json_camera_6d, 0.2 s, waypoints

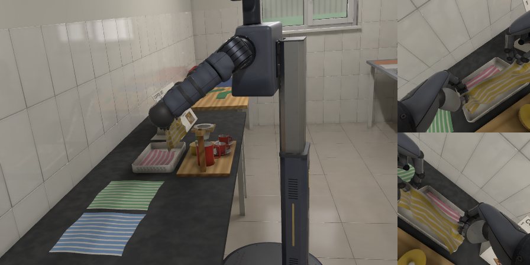R -118 -76 1927, 6 97 23, -99 4 9, 0, tips 19 44 122, 26 56 126, 7 53 124, -10 43 56, -22 42 51. L -150 -22 1764, 12 88 47, 96 2 -29, 0, tips 16 -43 122, 22 -57 125, 8 -54 124, -10 -43 56, -22 -42 51. Base. Camera 706, -8 -95 -31
{"right": {"position": [-0.118, -0.076, 1.927], "rotation": [-0.080, 0.234, -0.969, -0.995, 0.043, 0.092], "gripper": 0.000, "thumb": [0.019, 0.044, 0.122], "index": [0.026, 0.056, 0.126], "middle": [0.007, 0.053, 0.124], "ring": [-0.010, 0.043, 0.056], "little": [-0.022, 0.042, 0.051]}, "left": {"position": [-0.150, -0.022, 1.764], "rotation": [0.261, -0.481, 0.837, 0.957, 0.018, -0.289], "gripper": 0.000, "thumb": [0.016, -0.043, 0.122], "index": [0.022, -0.057, 0.125], "middle": [0.008, -0.054, 0.124], "ring": [-0.010, -0.043, 0.056], "little": [-0.022, -0.042, 0.051]}, "base": [0.000, 0.000, 0.000]}

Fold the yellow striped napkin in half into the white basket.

{"right": {"position": [-0.118, -0.076, 1.926], "rotation": [-0.079, 0.235, -0.969, -0.995, 0.043, 0.092], "gripper": 0.000, "thumb": [0.019, 0.069, 0.109], "index": [0.020, 0.040, 0.118], "middle": [0.005, 0.041, 0.117], "ring": [-0.011, 0.042, 0.056], "little": [-0.021, 0.041, 0.051]}, "left": {"position": [-0.151, -0.022, 1.762], "rotation": [0.261, -0.482, 0.836, 0.957, 0.018, -0.289], "gripper": 0.000, "thumb": [0.019, -0.068, 0.109], "index": [0.020, -0.040, 0.118], "middle": [0.005, -0.043, 0.117], "ring": [-0.010, -0.043, 0.056], "little": [-0.021, -0.042, 0.051]}, "base": [0.000, 0.000, -0.001]}
